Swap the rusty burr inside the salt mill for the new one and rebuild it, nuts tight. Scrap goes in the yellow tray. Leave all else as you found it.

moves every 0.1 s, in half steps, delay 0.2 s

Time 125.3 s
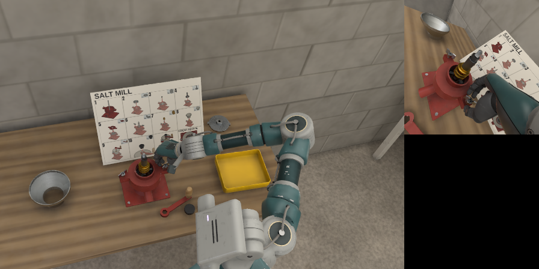C553 R501815447500600500418500558021t515529624i523565625m507565625r490541566l479539559e598736431

Rt500503500i500496500m500496500
Rt500503500i500496500m500496500
Rt500503500i500496500m500498500
Rt500499500i500496500m500501500
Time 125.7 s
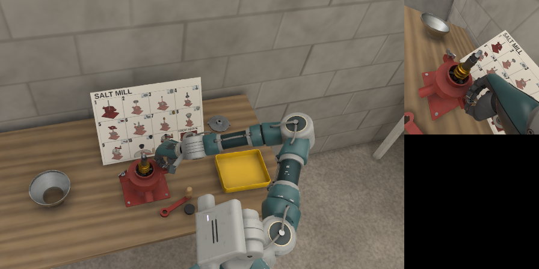C553 R501815447500600500418500558014t515532624i523561625m507561625r490541566l479539559e598736431

Rt500501500i500499500m500499500
Rt500505498i500499499m500496498
Rt501509497i499497498m499495498r500500497l501500498
Rt501507499i499497499
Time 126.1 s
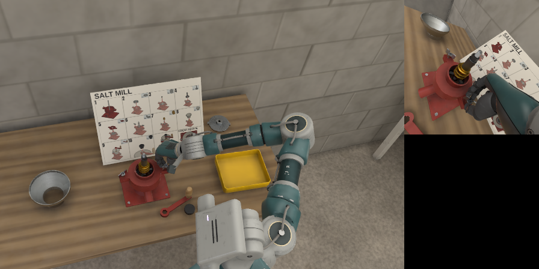C553 R500815447500600500418500558011t515533624i524559625m507560625r490541566l479539559e598736431

Rt500506499r500500497l501500497
Rm500496499r500500497l501500497
Rt500507498i499496499m500495499
Rt500508498r500500497l500500498
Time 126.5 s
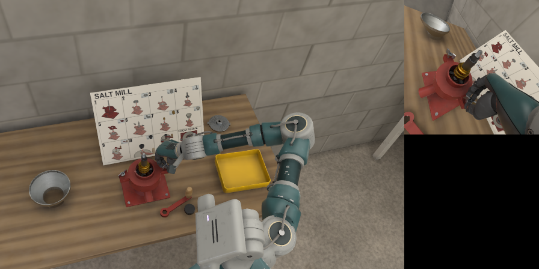C553 R501815446500600500418500558010t515534624i523558625m506560625r490540562l479539556e598736431

R501494497i500495498m500495498r500500497l500500498
R501482497l500501498
R499476496r500501497l500501498
R499476496t501509497m500495498
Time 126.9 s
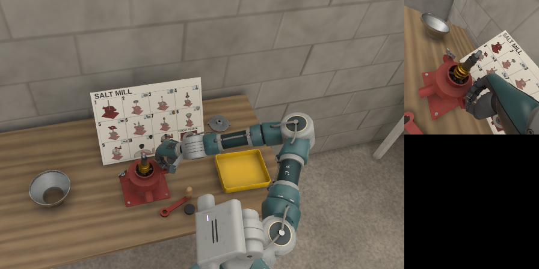C553 R501815447500600500418500558009t515534624i524558625m506559626r490540559l479539554e599736431

R499484498i499497499l500501499
R499492498r499501499
R499496498
Rr499501499l500501499
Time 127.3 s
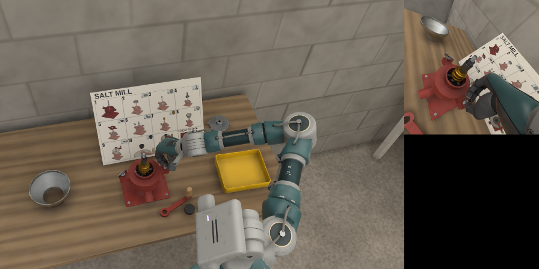C553 R501811447500600500418500558009t515534624i524557625m506559625r490541557l479540552e600734431

hold
R511496496500504500500
R530492494500512500500
R556492491500522500500
R581500489500530500500
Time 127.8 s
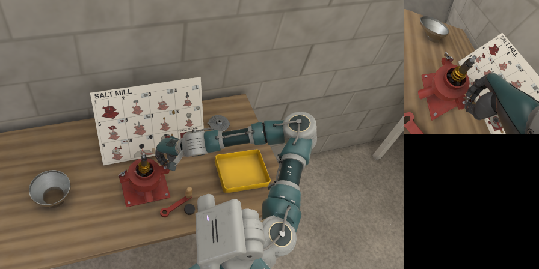C553 R502810446500600500420500560009t515534624i524557625m506559626r490542556l478541551e602735430

R593522487500534500500
R591550487500534500500t501510497i499496499m500494497r500501500
R576574488500530500500
R562590491502526499500
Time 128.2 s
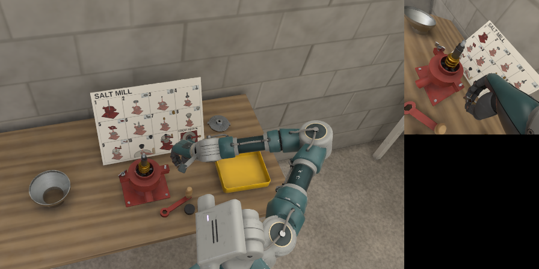C553 R519813445499600500434500575009t515534624i524557625m506559626r490542556l478541551e617740423

R554596492501522497500
R552594492499520498500
R540580494500514500500
R522560497500508500500
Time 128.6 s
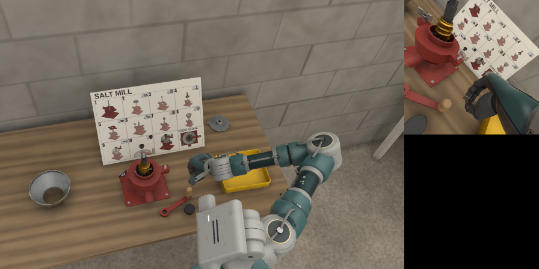C553 R532831443500600500449500586009t515534624i524557625m506559625r490543556l478541551e620747421

R505542496
R501528497e492516503
R501516497e497514499
Re501508497
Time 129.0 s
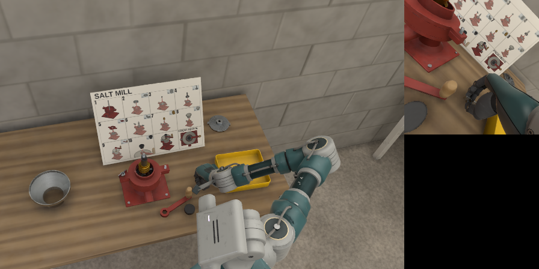C553 R536844443500600499454500589009t515534624i524557625m506559625r490543556l478541551e619750422

R499500498
hold
hold
Rt500505499i499498500m500497499
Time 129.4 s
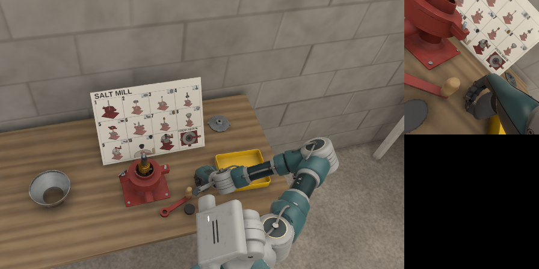C553 R536845443500600500454500589009t515534624i524557625m506559625r490543556l478541551e619751421

Rt500501500i500501500m500499500
Rt500499500m500501500
Rt500499500i500502500m500502500
Rt500498500i500502500m500502500
Rt500497500i500503500m500503500
Rt500491500i500509500m500508500r500498503l500500502
Rt500489500m500508500r500497504l500499503
Rt500489500r500498506l501498506
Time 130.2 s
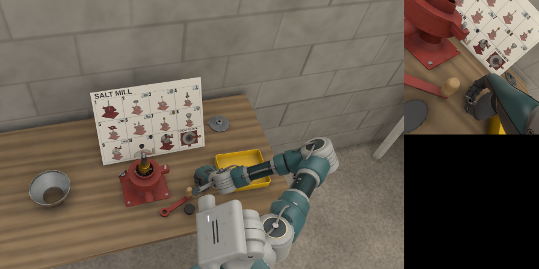C553 R536845443500600500454500589015t515532624i524561625m506563625r490543556l478541551e619751421

Rl500499503
R499488496t501496500l500500502
R499468498t501500500i500502500r500500502l500500502
R491444499t500502500i499500500r500500504l501499504
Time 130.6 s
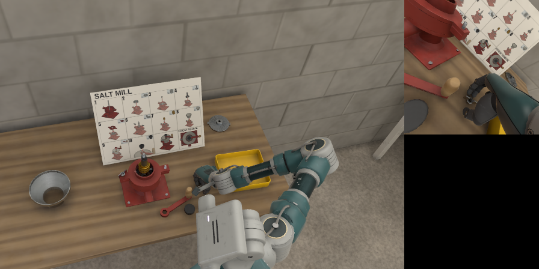C553 R536845443500600500454500589032t515521624i524568625m506569625r490540562l478540556e619751421

R479426495t500508499i500497499m500497499r500500502l501499502
R464410494500496500500t500504500i500499500m500499500r500500502l501500502
R453402493500494500500t500503500i500499500m500498500
R449398492t500499501i500502501m500501501e484472514
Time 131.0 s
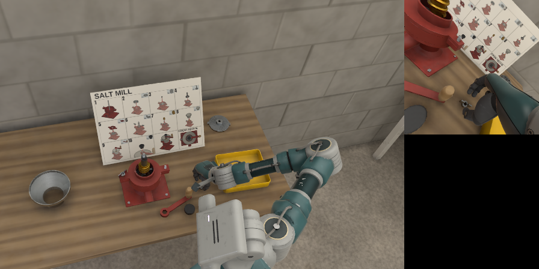C553 R533832443500600500454500589028t515524624i523567625m506568625r490540565l479539559e621748420

R448398491500496500500m500501500e476470515
R446398491500494500500e472468516
R448398491500494500500e470468517
R444398492500494500500e464460519
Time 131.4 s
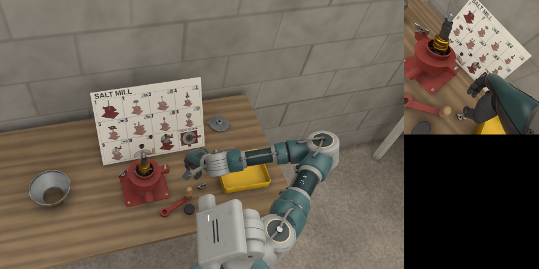C553 R524814442500600500451500587029t515525624i524568626m506569625r490540566l479539560e618743422

R437402490500494500500
R426412490500492500500
R416426489500492500500
R405442489500492500500
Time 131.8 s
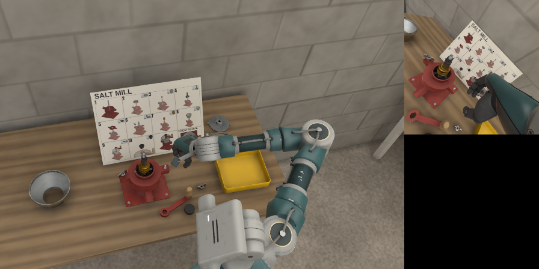C553 R511791440500600500447500585029t515524625i524569626m506569625r490540566l479539560e606733428

R396460487502490499500
R390476488502488499500e396472517
R387490486500488500500
R389502486500490500500
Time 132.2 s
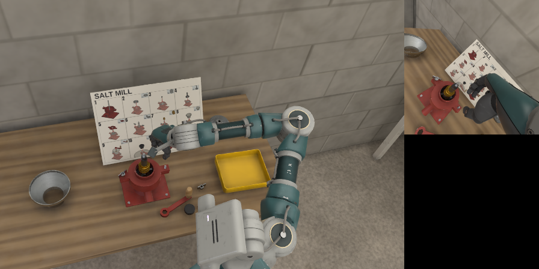C553 R491780438500600500441500581029t515524625i524569626m506569625r490540566l479539560e585727433

R395522486501490502500
R416548489501492502500
R447582493501494502500e446534502
R475600496
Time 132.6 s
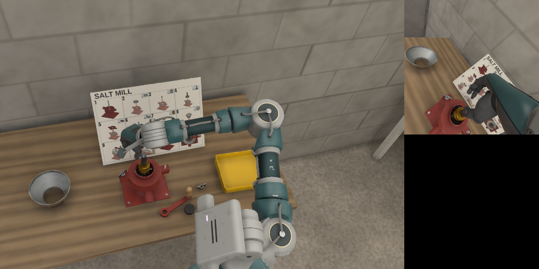C553 R468783436501600500435501576029t515524625i524569626m506569625r490540566l479539560e565728434

R495598498
R501580497
R502556499
R501530497502500499500
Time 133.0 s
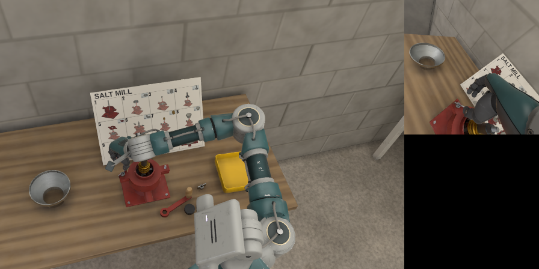C553 R463800435500600500433500575029t515524625i524569626m506569625r490540566l479539560e561734434

R501512497
hold
hold
hold
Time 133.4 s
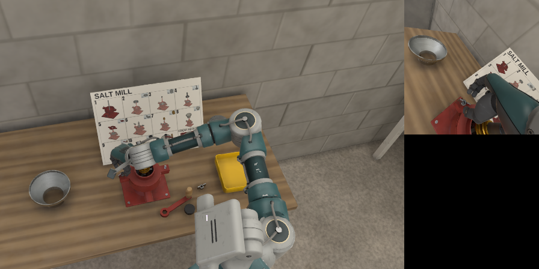C553 R463808435500600500433500575029t515524625i524569626m506569625r490540566l479539560e560739435

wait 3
R499514498500492500500
R499528498500482500500
R500532500500484500500e507514502
R499526498500490500500e500510500
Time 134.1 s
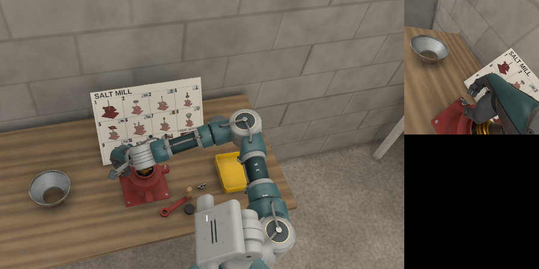C553 R463810435500600500431500572029t515524625i524569626m506569625r490540566l479539560e560740435

R499520496e500506500
R499516496
R499506498
hold
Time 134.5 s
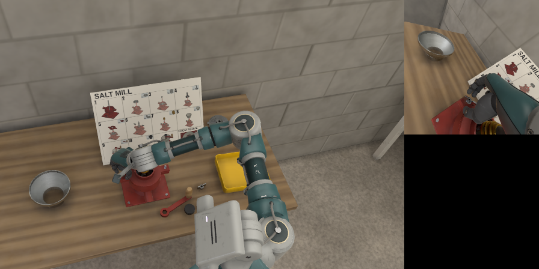C553 R463815436500600500426500567029t515524625i524569626m506569625r490540566l479539560e561742435

hold
Rt500503500i500496500m500498500
Rt500506500i500494500m500495500
Ri500494500
Rt500505500i500494500m500495500
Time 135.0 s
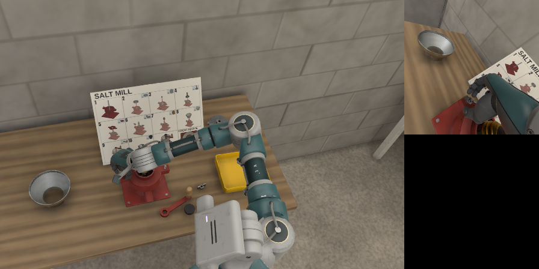C553 R463816436500600500426500567028t515525625i524568626m506569625r490540566l479539560e560742435

Rt500504500i500494500m500495500
Rt500505500i500494500m500495500
Rt500505500i500493500m500495500
Rt500500499i500498499m500495500
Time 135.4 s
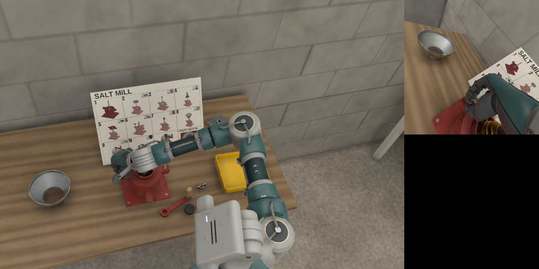C553 R463816436500600500426500567014t515532625i524559626m506561625r490540566l479539560e560742435

Rt500502499i500497499m500499500
Rt500508498i499495498m500499499r500500499l500500499
Rt501513497i499493498m500498498r500500497l500500497
Rt501513497i498493498m500496498
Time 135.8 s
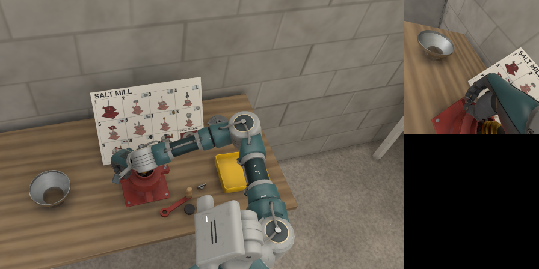C553 R463816436500600500426500567011t515532625i524557626m506558626r490540566l479539560e560742435

Rr500500497l501500497
Rm499495498r500500497l501501498
Rl501501498
Ri498492497r500500497l500500498
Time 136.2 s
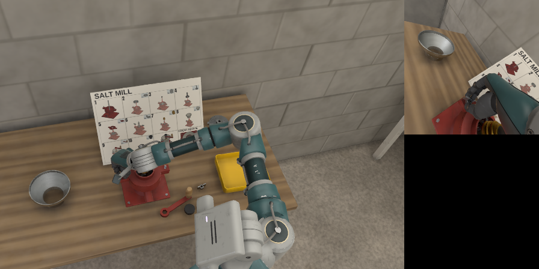C553 R463816435500600500426500567009t515534625i524557626m507559625r490540563l479539557e560742435

Rt502512496l500500498
Rr500501497l500500498
R501488497t502513496r500501497l500501498
R501478497l500501498
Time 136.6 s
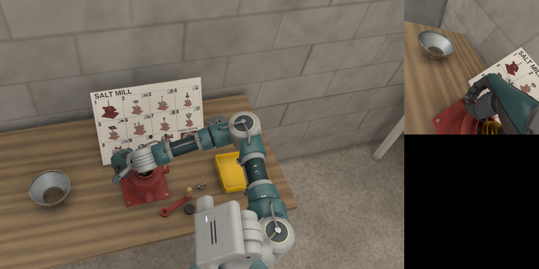C553 R463816436500600500426500567008t515534625i524556626m506558625r490540559l479540553e560742435

R499474498
R499480496r500501499l500501499
R499488496
hold
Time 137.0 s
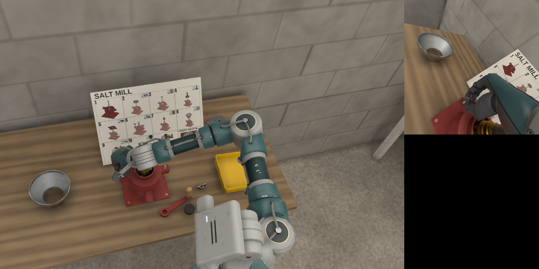C553 R463812436500600500426500567008t515534624i524556626m506558625r490541557l478541551e561741435

Rr500502499
hold
R500496494
R500492477
R501490455500504500500
R505496428500506500500
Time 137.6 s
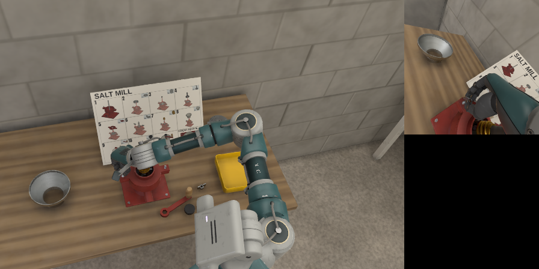C553 R463811435500600500426500567008t515534624i524556626m506558625r490543556l478542551e561740435

R505510411500508500500e473504497
R506538409500508500500e462520494
R505566418499508498500
R504588431499506498500
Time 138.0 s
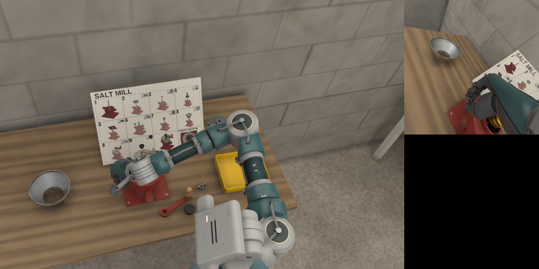C553 R464813418500600500430500571008t515534624i524556626m506558625r490543556l478542551e556741434

R504594444499506498500e459560487
R504592450e465560485
R504584456502504499500e469556483
R503568471e480548486
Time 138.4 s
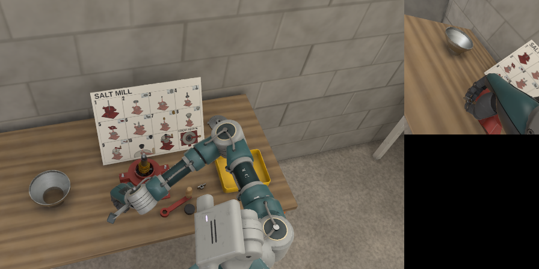C553 R465832406501600499433501574008t515534624i524556626m506558625r490543556l478542551e547754432

R502550487e490534491
R501534496e499520496
R501522497
R499510498
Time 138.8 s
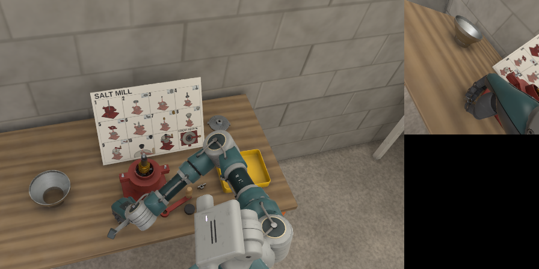C553 R466843402501600500434501575008t515534624i524556626m506558625r490543556l478542551e544761429

hold
hold
Rt501509497i499495498m500497498
Rt500503499i500498499m500499499
Rt500499500i500501500m500501500
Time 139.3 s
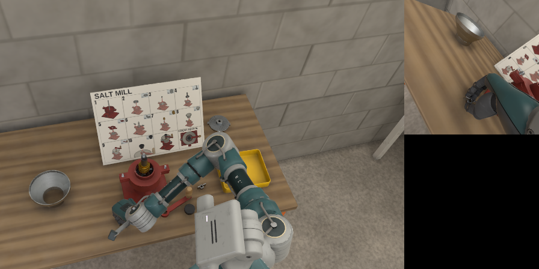C553 R466845402501600500434501575008t515534624i524556626m506558625r490543556l478542551e544762429

Rt500499500i500501500m500501500
R499500498t501499500i500502500m500502500
Rt501498500i500503500m500503500
Rt501495500i500508500m500506500r500499501l500499501
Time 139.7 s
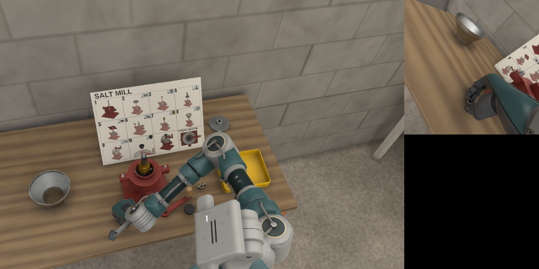C553 R466845402501600500433501575012t514531625i524557626m506560625r490543556l478542551e544762429

Rt501490500i500514500m500509501r500499502l500500503
Rt500490499i500514499m500506500r500498506l501498505
Ri499511499r500499504l500499503
Rt500501500i499503500r500499507l501498505
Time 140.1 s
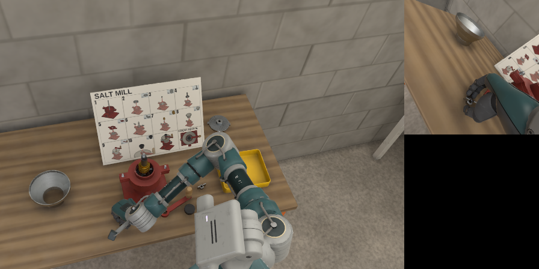C553 R465845402501600500433501575027t515525625i524567625m506567625r490542557l478541553e544762429

Ri500497500r500499505
Ri500495501r500499503
Rt500502500i501496500r500500502l500500501
Rt500504499i500501500m501499500r500500501
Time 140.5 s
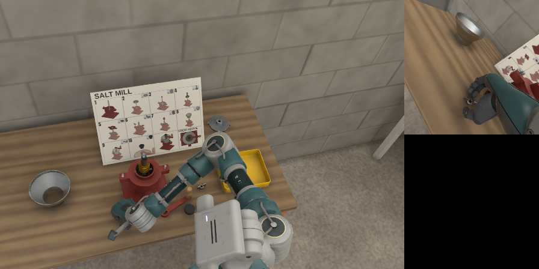C553 R466845402501600500433501575031t515523624i523571625m506568625r490540565l479539559e544762429

Rt500509498i500499499m500497499r500500499l500500499
R499496498t499500500i500499500m500501500r499500500l500500501
R499480498t500497501
R500458500t500492501i500503501m500506501r500500501
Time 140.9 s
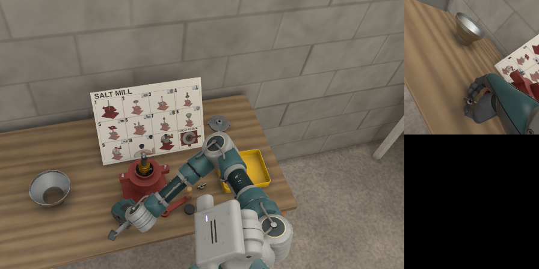C553 R466845402501600500434501575024t515529623i524570625m506567624r490540565l479539559e544762429

R505436507499498503500t500489500i500509500m500510500
R510420516496496506500t500485500i500514500m500514500e536446519
R514408527494494506500t500483500i500516500m500516500
R516402533494492506500t500482500i500517500m500517500
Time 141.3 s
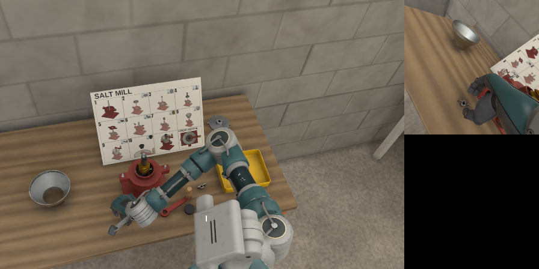C553 R466833404499600499433500574046t515517624i524578625m506578625r490540566l478539560e549755432

R517398536492492507500t500485500i500514500m500514500
R517398536492492507500
R517398536492490507500e567440504
R517398536492490507500e570440501
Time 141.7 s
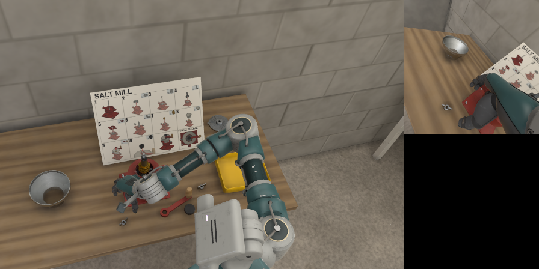C553 R470812412494600493429501570084t515497624i524596626m506596625r490540566l478539560e563743435

R517400543491490510500e573450496
R522408550491490510500e578468494
R527432560487488511500
R531458570485484512500
